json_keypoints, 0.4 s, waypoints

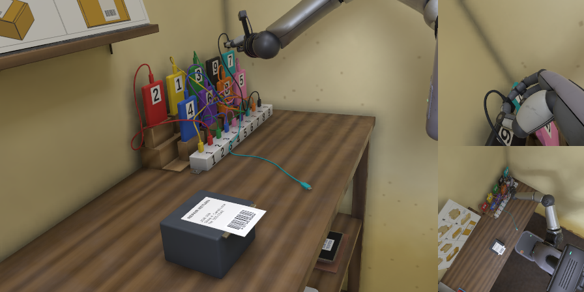R 672 -425 247, 98 -8 -16, -8 -100 1, 2, tips 15 28 90, 15 49 92, 6 38 53, -8 36 47. Base. Camera 124 653 419, 45 -81 -38, -88 -46 -8
{"arm": {"points": [554.3, -414.5, 266.8, 673.2, -413.5, 247.2, 671.4, -435.5, 247.5], "thumb": [15.3, 28.4, 90.4], "index": [15.3, 48.5, 91.5], "middle": [5.5, 37.6, 52.9], "ring": [-8.2, 35.9, 47.0]}, "base": [0.0, 0.0, 0.000]}

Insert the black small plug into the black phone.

{"arm": {"points": [608.2, -413.8, 251.2, 727.5, -411.5, 235.0, 726.2, -431.6, 235.1], "thumb": [15.8, 42.5, 83.1], "index": [18.2, 36.0, 83.3], "middle": [5.5, 37.8, 53.5], "ring": [-8.3, 36.0, 46.9]}, "base": [0.0, -0.1, 0.000]}
